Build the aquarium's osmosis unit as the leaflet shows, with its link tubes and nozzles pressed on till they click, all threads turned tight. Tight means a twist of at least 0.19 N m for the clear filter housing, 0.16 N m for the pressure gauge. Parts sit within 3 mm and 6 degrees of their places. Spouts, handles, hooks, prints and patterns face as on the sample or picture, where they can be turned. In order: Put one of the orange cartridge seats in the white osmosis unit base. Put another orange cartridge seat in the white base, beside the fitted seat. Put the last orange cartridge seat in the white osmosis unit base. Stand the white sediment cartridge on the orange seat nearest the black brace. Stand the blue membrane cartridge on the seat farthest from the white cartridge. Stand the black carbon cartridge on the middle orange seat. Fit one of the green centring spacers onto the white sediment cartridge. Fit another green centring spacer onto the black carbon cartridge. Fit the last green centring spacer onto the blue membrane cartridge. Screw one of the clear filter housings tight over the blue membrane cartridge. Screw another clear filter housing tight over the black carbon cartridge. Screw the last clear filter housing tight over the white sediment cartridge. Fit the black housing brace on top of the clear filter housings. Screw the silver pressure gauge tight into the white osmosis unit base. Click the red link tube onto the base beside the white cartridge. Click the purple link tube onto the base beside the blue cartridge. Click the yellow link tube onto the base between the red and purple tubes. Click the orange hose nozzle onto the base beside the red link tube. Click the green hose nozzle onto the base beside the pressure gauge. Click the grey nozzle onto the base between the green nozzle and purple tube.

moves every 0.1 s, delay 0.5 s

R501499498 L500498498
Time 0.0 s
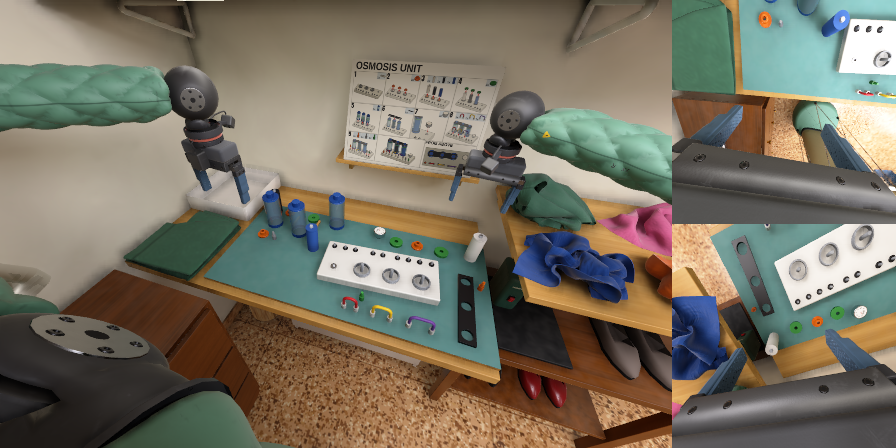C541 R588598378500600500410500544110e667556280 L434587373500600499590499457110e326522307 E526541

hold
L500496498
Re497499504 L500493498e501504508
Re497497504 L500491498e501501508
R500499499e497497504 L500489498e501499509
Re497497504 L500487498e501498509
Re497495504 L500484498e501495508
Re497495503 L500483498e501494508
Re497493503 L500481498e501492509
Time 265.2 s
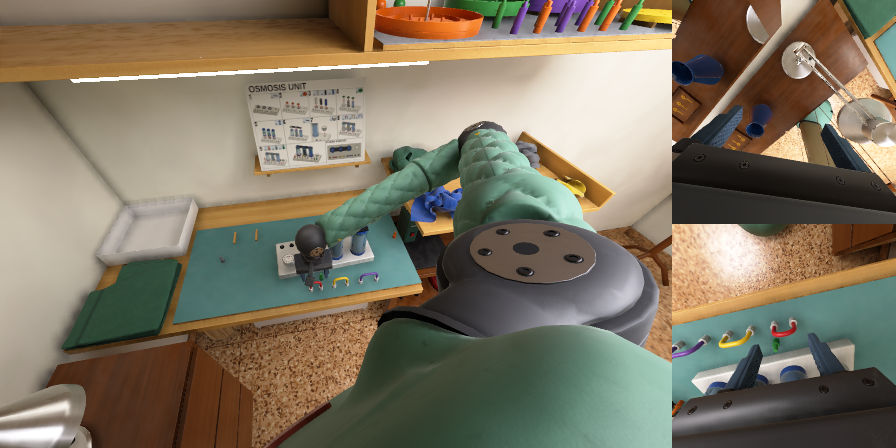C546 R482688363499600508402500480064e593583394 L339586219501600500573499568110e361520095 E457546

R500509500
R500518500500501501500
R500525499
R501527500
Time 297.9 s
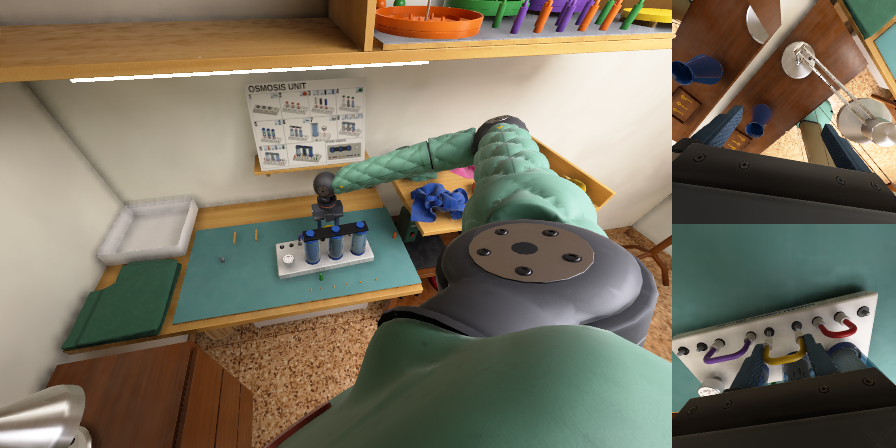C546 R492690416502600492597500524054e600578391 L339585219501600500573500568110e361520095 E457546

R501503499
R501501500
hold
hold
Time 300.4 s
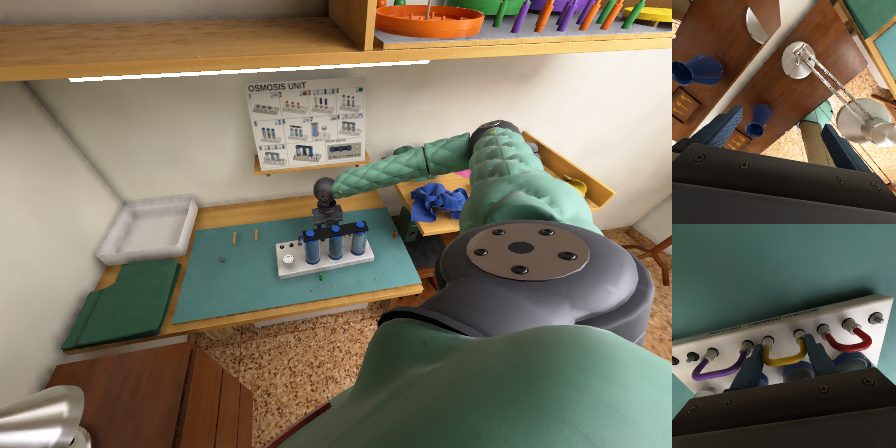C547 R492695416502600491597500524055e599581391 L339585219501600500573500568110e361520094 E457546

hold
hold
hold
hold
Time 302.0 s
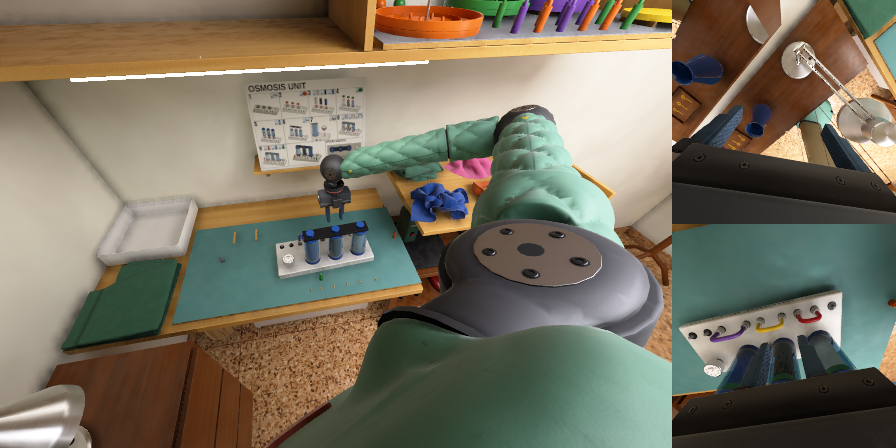C546 R505669418504600492595499530030e614568385 L339585219501600500573500568110e361520095 E457546

R550518505495468494500
R550517505494469494500
R550517505494472494500
R548517505494476495500
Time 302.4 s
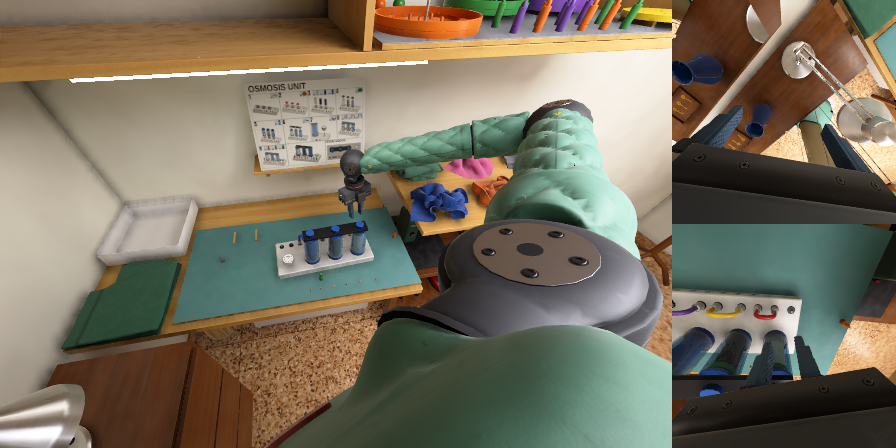C546 R524672421513599492578495562030e624564379 L338585220501600500573500568110e361520095 E457546

R539516504495483496500
R528514502497489497500
R514511501499495499500
R506509500
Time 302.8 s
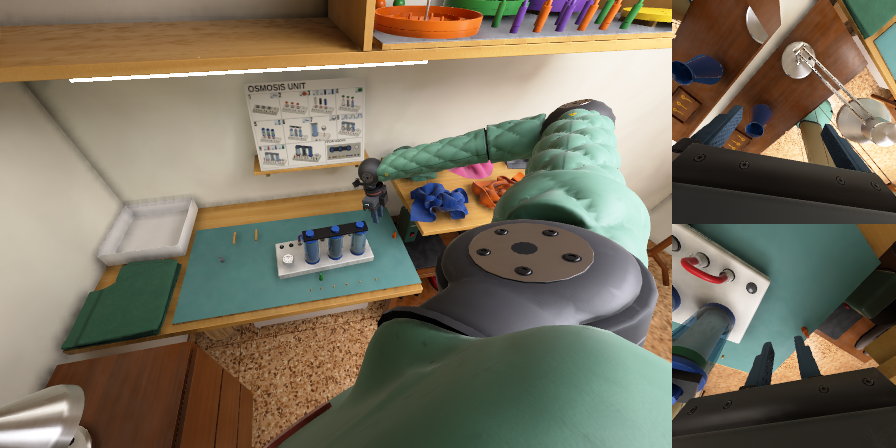C546 R546680424525596493541496591030e629563375 L338585220501600500573500568110e361520095 E457546

R501505499
R500502499
hold
hold
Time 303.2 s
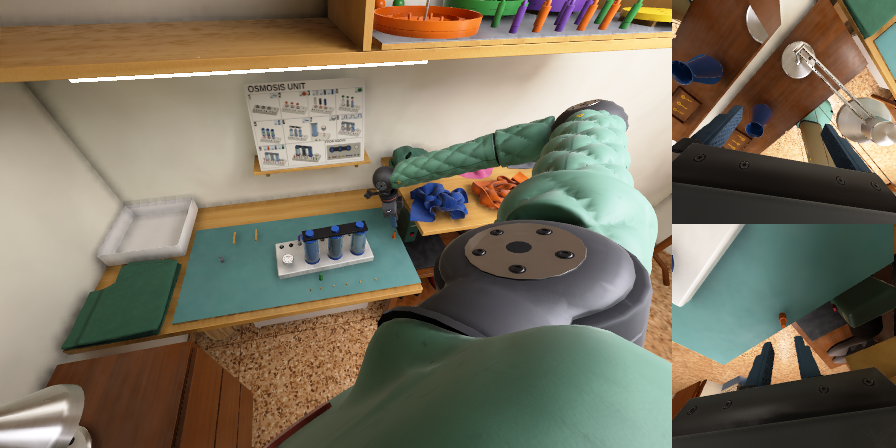C546 R561688426532595493520500598030e630563373 L338585220500600500573500568110e360521095 E457546

hold
hold
hold
R499498498
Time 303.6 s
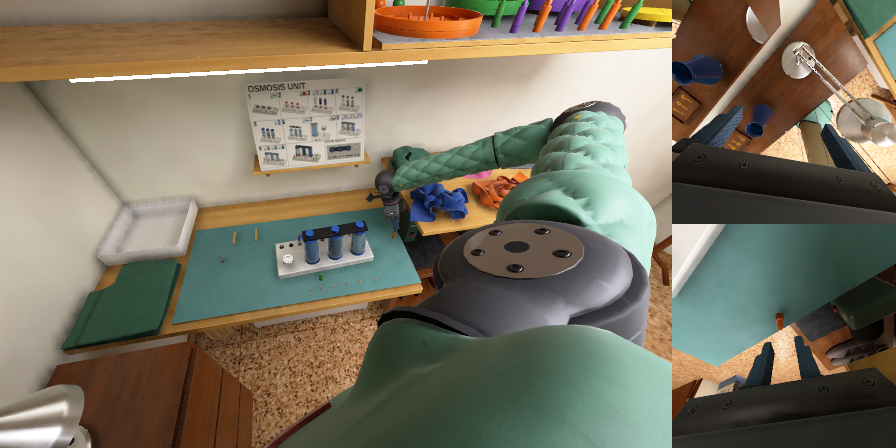C546 R562690426532595493520500598030e630563374 L338585220501600500573500568110e360521095 E457546

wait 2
R500498499
hold
R500500499
R501507498
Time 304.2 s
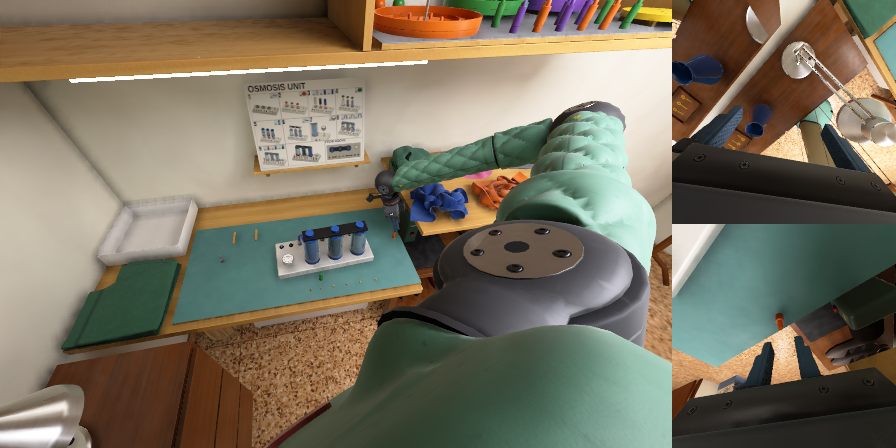C546 R561690426532595493520500598030e630563374 L338585220501600500573500568110e360521095 E457546

R501515496
R501520497
R501522498
R501517499
R500510498
R500504498
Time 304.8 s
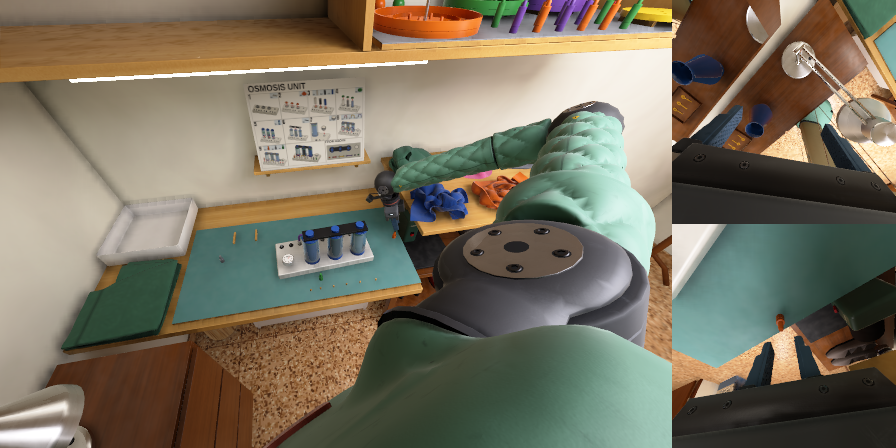C546 R561692425532595493520500598030e629564375 L338585220501600500573500568110e360521095 E457546

R500502498e495501504
Re495500504
hold
hold
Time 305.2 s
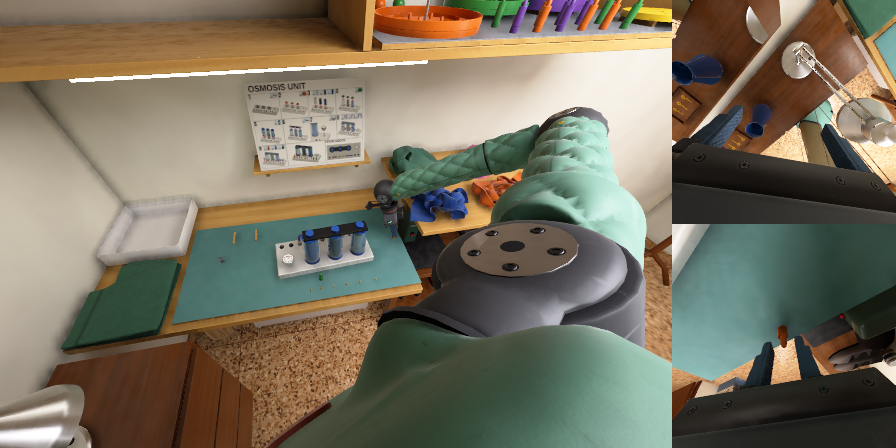C546 R562701425532595493520500598030e626568376 L338585220501600500573500568110e360521095 E457546

R500498500500500500470
hold
hold
hold
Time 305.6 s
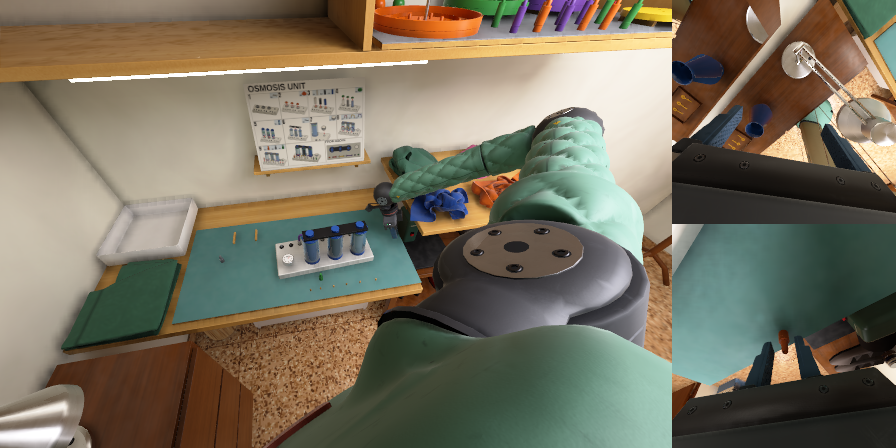C546 R562702425532595494520500598030e625567377 L338585220501600500573500568110e360520095 E457546

hold
hold
hold
hold
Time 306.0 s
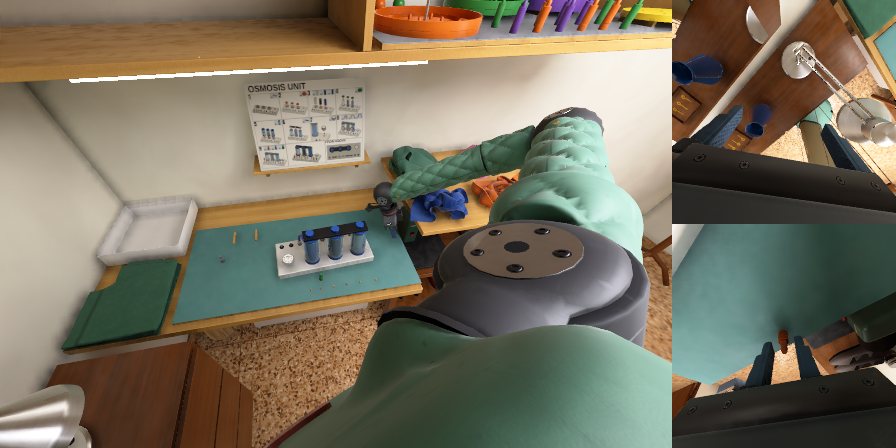C546 R562702425532595493520500598010e625568377 L338585220501600500573500568110e360521095 E457546

R498490499
R495482499501501500500
R486479498501508501500
R475481498501518502500
R465483498501529503500
R459484498501538503500
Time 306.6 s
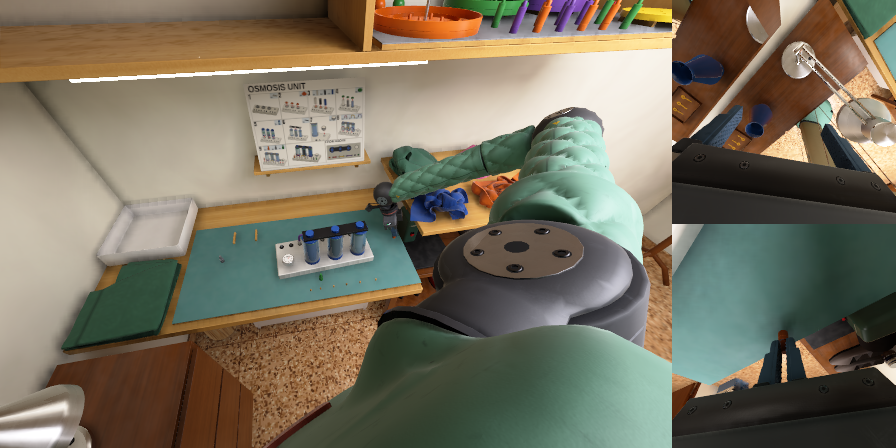C546 R561700425532595494520500598008e626567377 L338585220501600500573500568110e360521095 E457546

R456484497500544502500
R457485497499544501500
R462485497498539500500e484504511
R467486497497532499500
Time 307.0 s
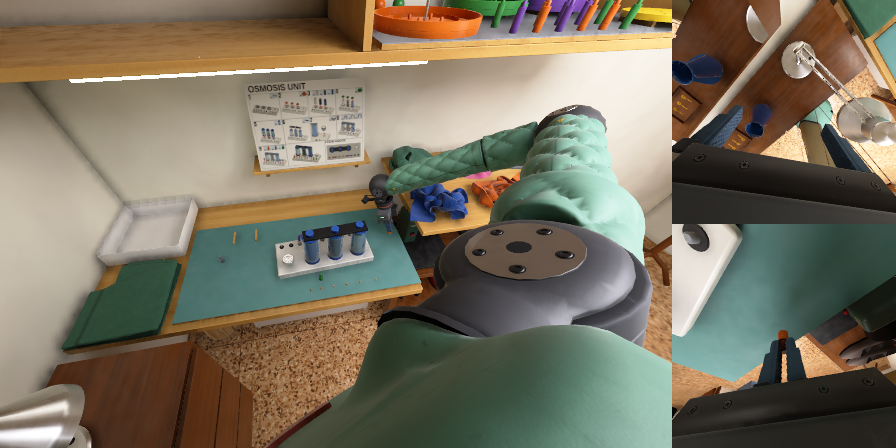C546 R549693425525596486550499586008e624567378 L338585220501600500573500568110e360521095 E457546

R472489498498523499500
R479495498498514499500
R487501498499507500500
R494506499
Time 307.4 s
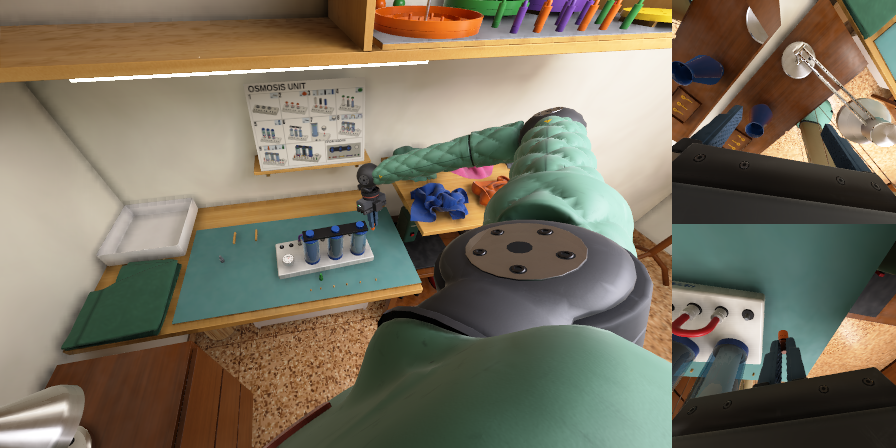C546 R534687424513596474588501547008e619569381 L338585219501600500573500568110e361520095 E457546

R500505499
R501502499
R501500499
hold
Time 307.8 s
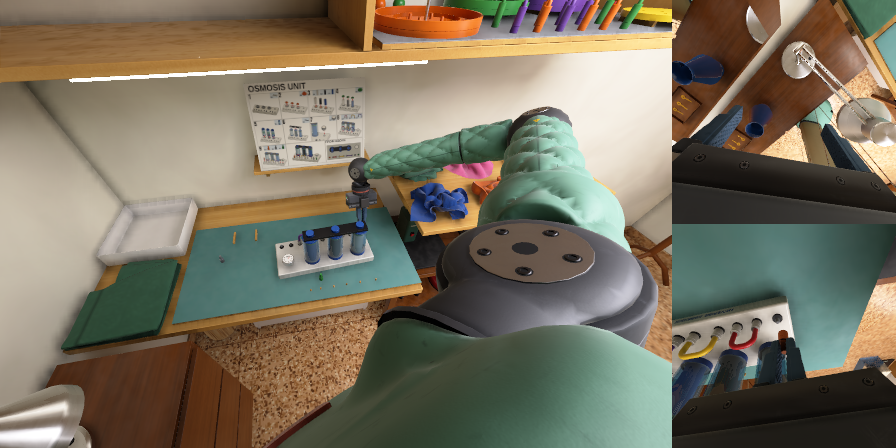C546 R524686423507595468597501524008e615570384 L339585219501600500573500568110e361520095 E457546

R500499499
hold
R500499499
R500504500
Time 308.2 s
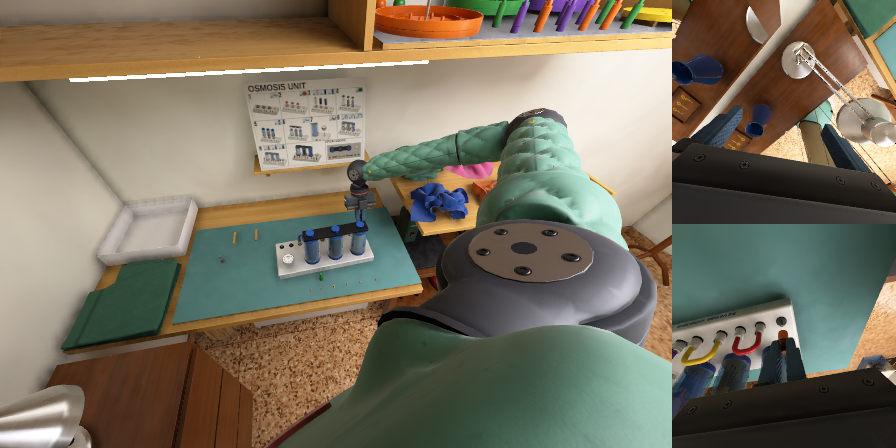C546 R524687423507595469597501524008e614571385 L339585219501600500573500568110e361520095 E457546

R499509501500500499500
R499510500
R500508499
R501505499
R501503499
hold
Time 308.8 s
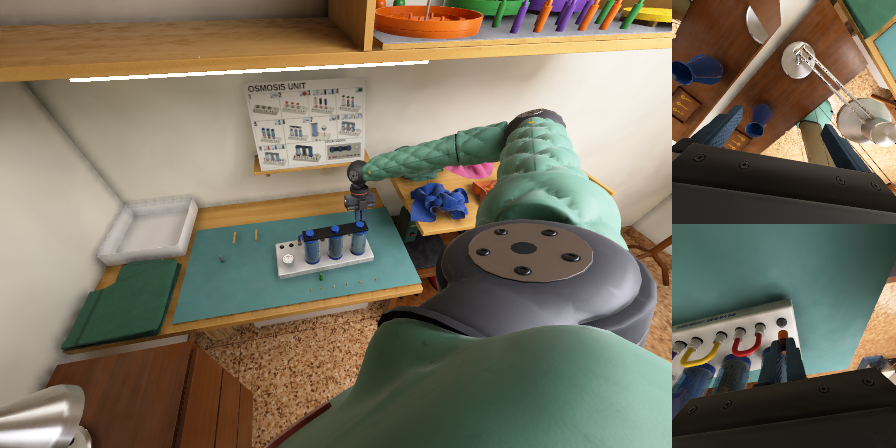C546 R524689424507595468597501524008e613572385 L339585219501600500573500568110e361520095 E457546

hold
hold
R501506499
R501510498
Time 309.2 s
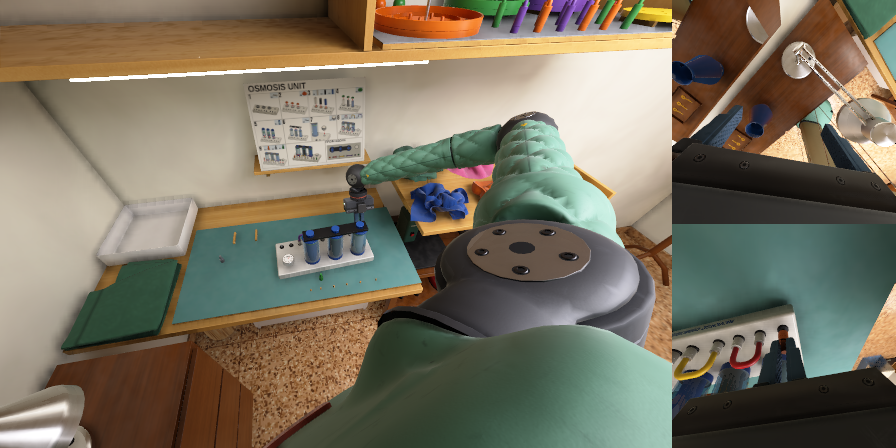C546 R523692424508595468597500524008e611574386 L339585219501600500573500568110e361520095 E457546

R501512498
R501515497
R501517496
R502517496
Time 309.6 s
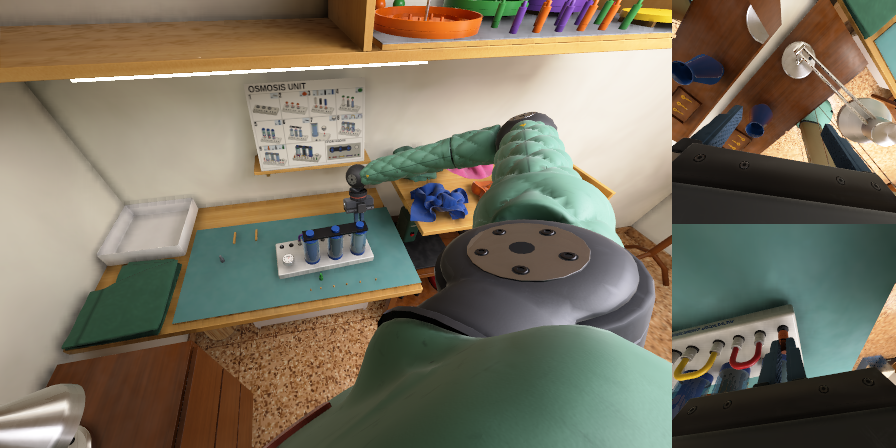C546 R523693424508594468597500524008e611574386 L338585220501600500573500568110e361521095 E457546

R501514496
R501513497
R501509497
R501504498
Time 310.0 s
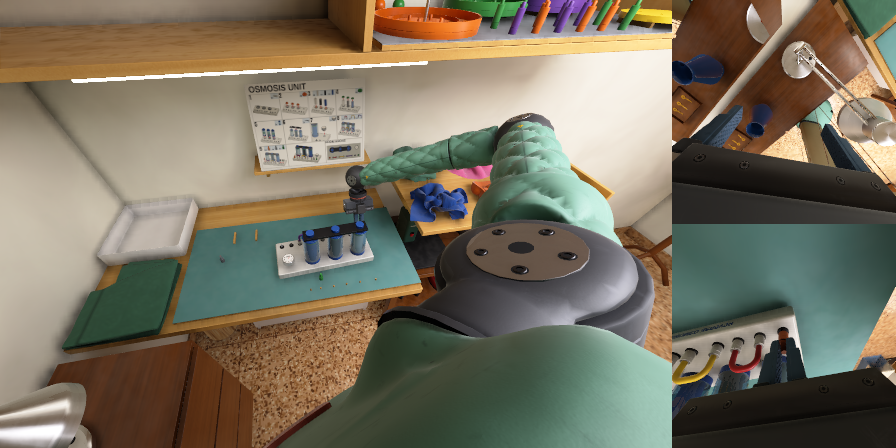C546 R523694425508595469597499524008e610575388 L338586220501600500573499568110e360521096 E457546

R501500499
R500496499
R500495499
hold
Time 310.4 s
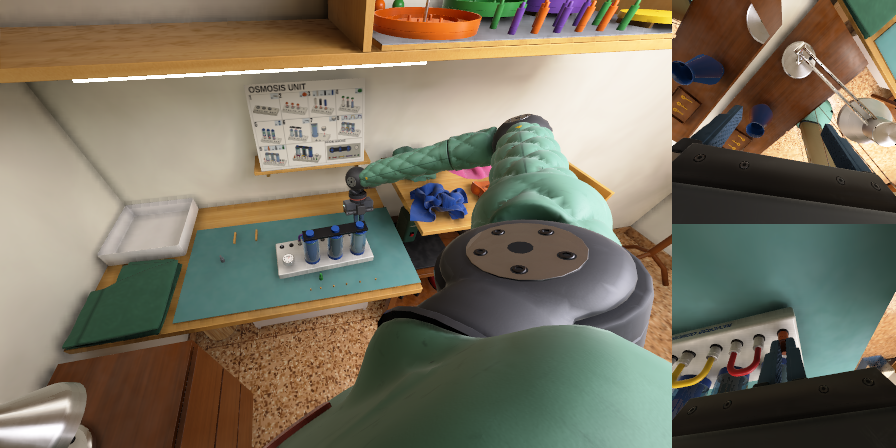C546 R523695425508595468597499524008e610575388 L338586220501600500573499568110e360522097 E457546

hold
R500495499
R500495499500500500510
hold
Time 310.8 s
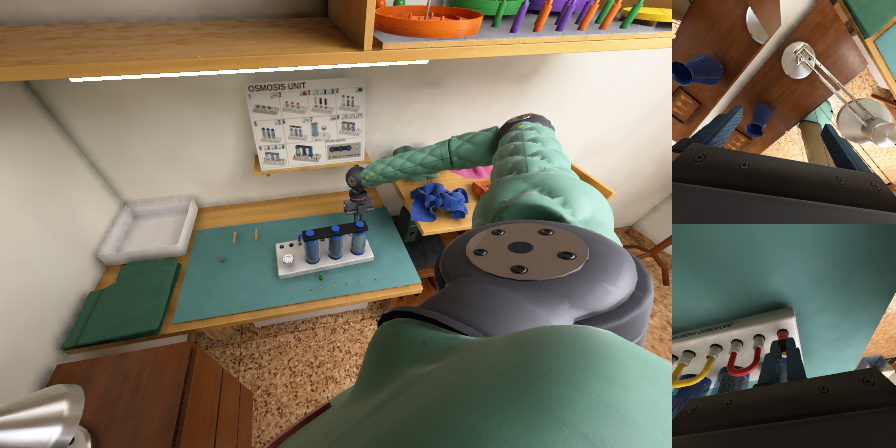C547 R523694423508594468597500524008e611574386 L338585219501600500573500568110e361520095 E457546

hold
hold
hold
hold
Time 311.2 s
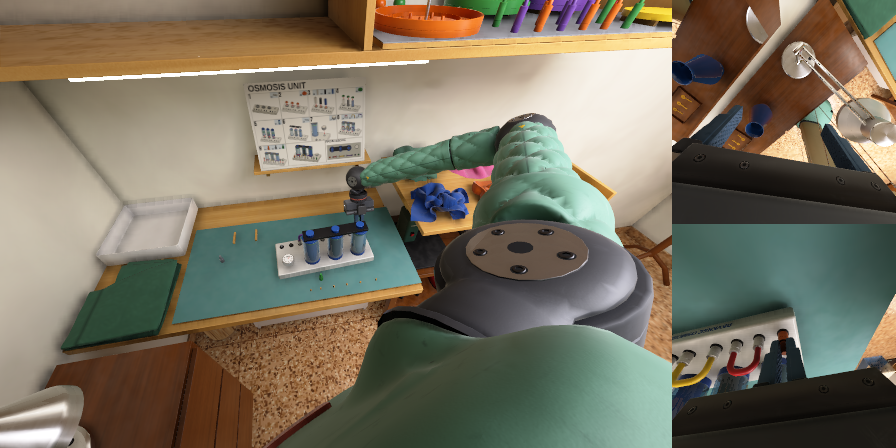C547 R523694423508595468597500524009e611574385 L339585219501600500573500568110e361520094 E457546

hold
hold
R501499499
hold
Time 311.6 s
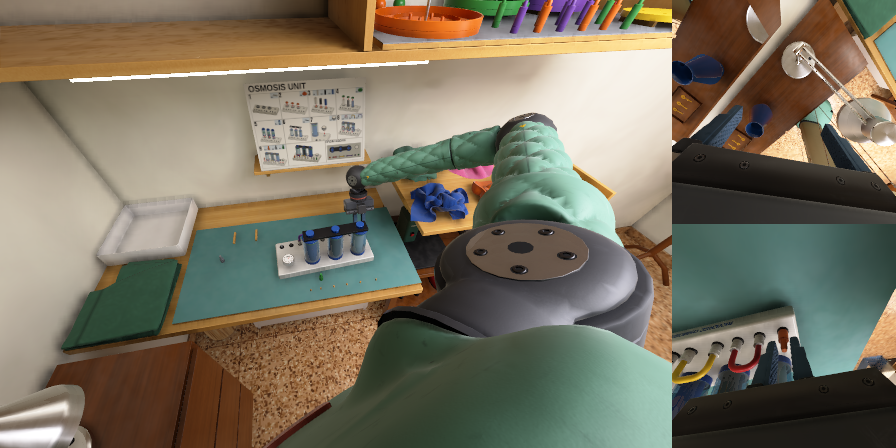C546 R523693424508595468597500524018e611574386 L339585219501600500573500568110e361520095 E457546

hold
hold
R500489500
R499477502
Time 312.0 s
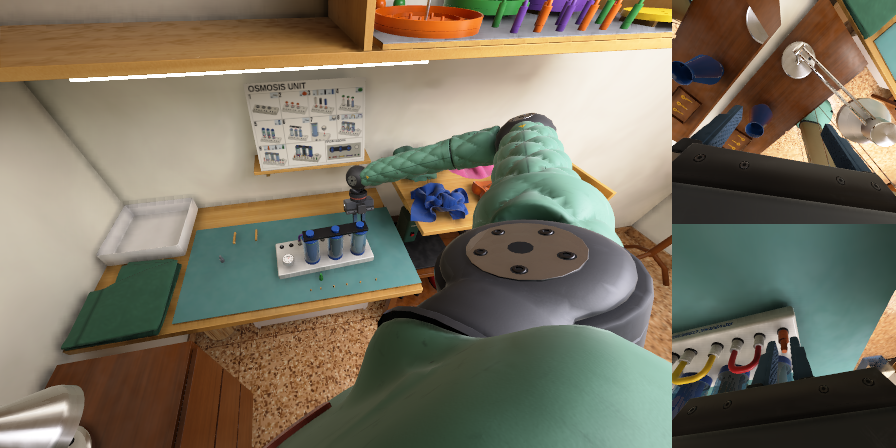C546 R523694424508594468597500524018e611574386 L339585219501600500573500568110e361520095 E457546

R496463501
R493453498501499501511
R488450492501495502500
R486457485501488504500e504488499
R483465480501473509500
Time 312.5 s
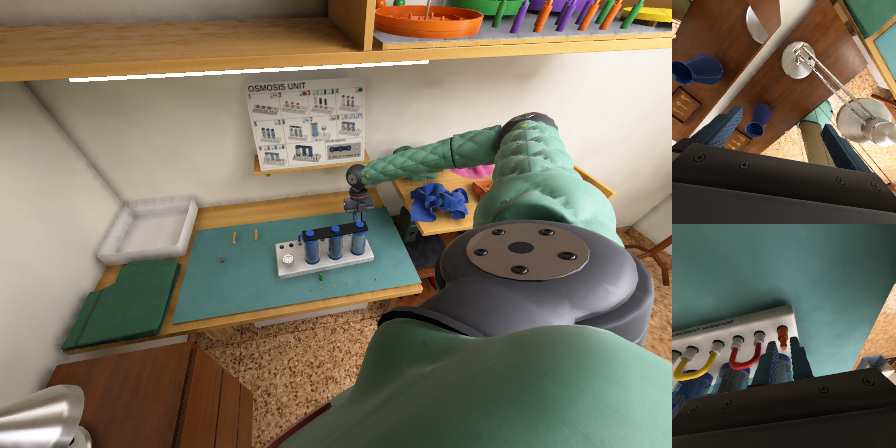C546 R523689424508594468597500524018e612573385 L339585219501600500573500568110e361520095 E457546

R483474478502460513500
R484481478503454514500
R485485479504452513500
R486489478504450512500
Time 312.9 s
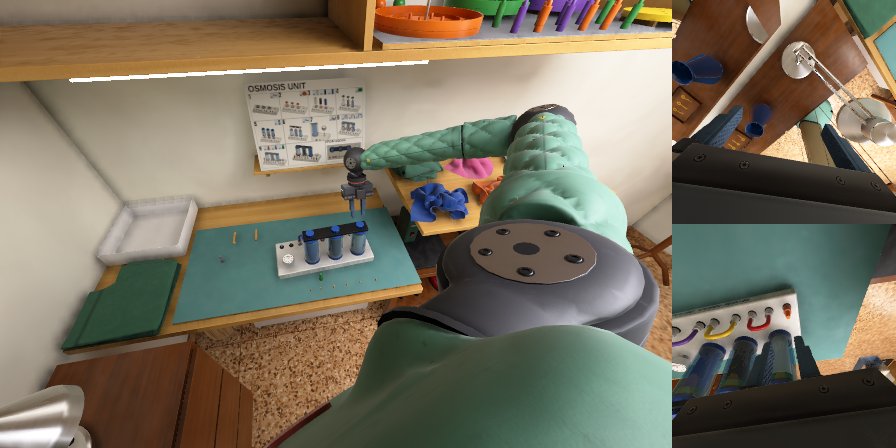C546 R518670422507595470595503532029e617567383 L339585219501600500573500568110e361520095 E457546

R487490478505449511500
R488492480505451509500
R487493479505450508500e497497503
R487494479505449507500
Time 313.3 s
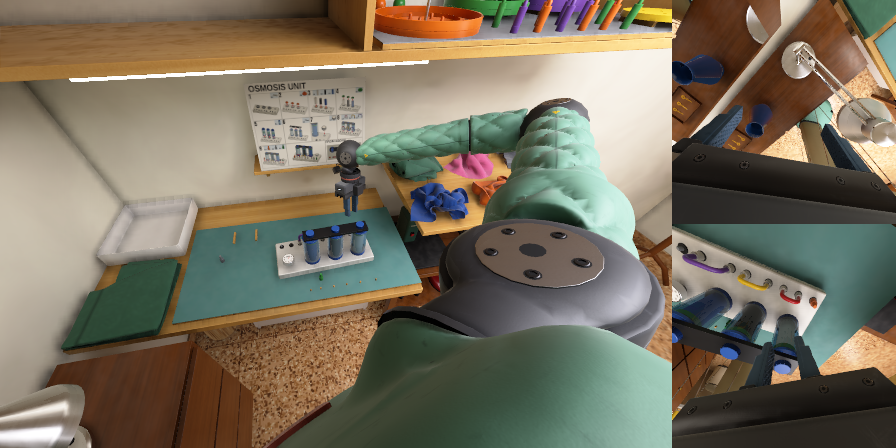C546 R511661412505598480545515588029e620564382 L339585219501600500573500568110e361520095 E457546

R487494480506449506500
R487496479506450504500
R486497477506449503500
R485499476506449501500
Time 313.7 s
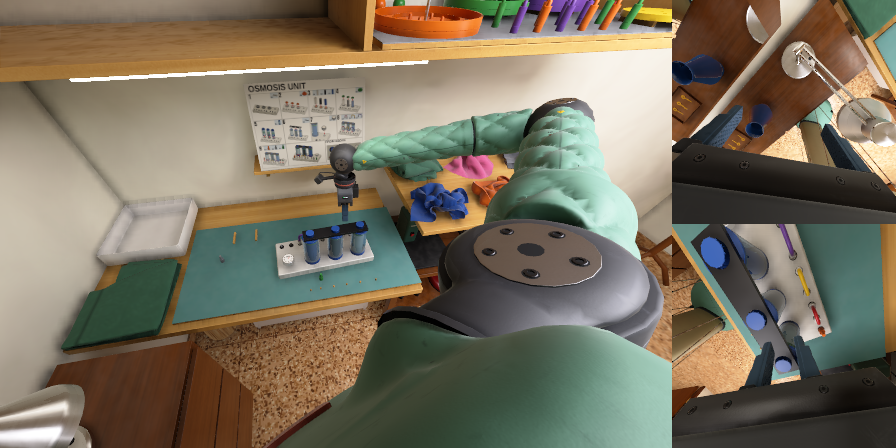C546 R506658404503599490480511597029e621564381 L338585219501600500573500568110e361520095 E457546

R485502475507450500500
R484507474507452499500e482507511
R483512473507457498500
R483522472505471498500
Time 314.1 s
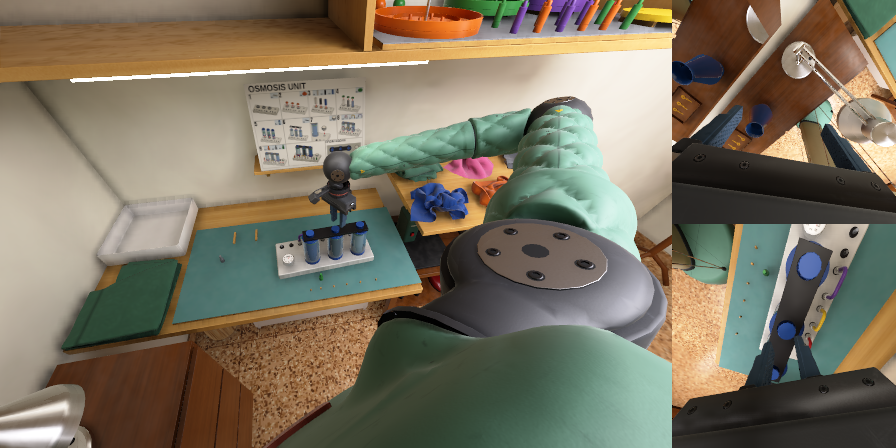C546 R500657395500600500417500556029e620564382 L338585220501600500573500568110e361520095 E457546

R484532472502486499500
R488542477500495500500
R492547484
R496543491
